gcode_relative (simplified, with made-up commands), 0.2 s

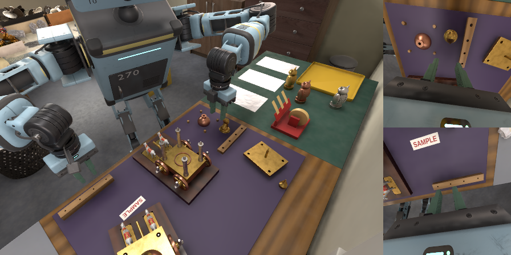R 474 -318 884, 0 2 -100, 31 -95 -2, 26. L 466 161 892, 0 0 -100, 98 18 0, 41. Base. Camera 929 -213 1399, -62 35 -70, 52 86 -3

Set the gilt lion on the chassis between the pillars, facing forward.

T2 G91 G1 X-5.5 Y32.0 Z-20.1 A-0.1 B0.2 C3.6 S40.6
